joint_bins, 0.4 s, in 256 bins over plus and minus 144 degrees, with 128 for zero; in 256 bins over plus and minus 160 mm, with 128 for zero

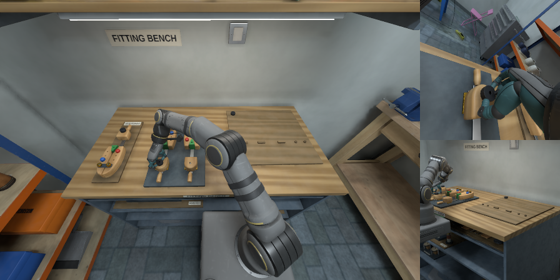R joints -29 50 20 62 21 78 -107, 364 389 55, 0 -1 -100, -81 58 0, 15, tips 14 19 90, 14 56 91, 5 36 61. Torso joints 475. Base. Head 0 49. Camera 18 160 623, 65 0 -76, 0 -100 0

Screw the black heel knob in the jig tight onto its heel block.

126 113 123 152 139 99 150 0 128 131 128 128 125 127 128 128 126 129 128 128 128 128 128
